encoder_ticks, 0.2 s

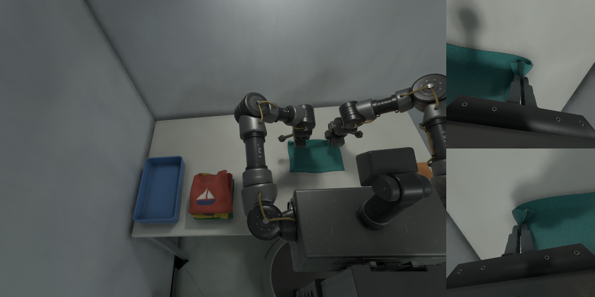R joints 106 9 -123 105 -57 -10 94, 550 -91 36, 31 3 -95, -95 1 -31, 5. L joints 104 7 -120 101 -58 -9 91, 553 64 36, 30 -4 -95, 95 -2 30, 5. Torso joints 636. Base. Camera -148 278 1074, 55 13 -83, 1 -99 -14
3257,2153,652,3240,1403,1939,3113,5,3237,2126,685,3201,1383,1949,3086,5,636,0,0,2048

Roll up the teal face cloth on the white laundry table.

3257,2145,637,3328,1387,1775,3198,6,3237,2123,671,3296,1374,1782,3166,6,636,0,0,2048
